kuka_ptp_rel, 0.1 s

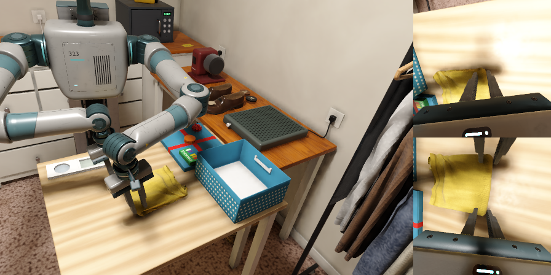R joints 81 18 -88 108 -101 80 78, 533 44 46, 4 20 -98, 21 -96 -19, 27. L joints 85 14 -91 74 84 -98 -104, 676 80 46, -7 18 -98, 27 -94 -19, 27. Torso joints 622. Base. Camera 1313 -32 765, -74 37 -56, 37 92 12

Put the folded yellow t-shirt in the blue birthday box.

R: PTP_REL {A1 0.11, A2 -0.38, A3 -0.22, A4 -0.24, A5 -0.05, A6 0.32, A7 0.18}
R: GRIP(30.3)
L: PTP_REL {A1 -0.09, A2 0.06, A3 -0.02, A4 -0.01, A5 -0.02, A6 0.05, A7 -0.07}
L: GRIP(29.6)
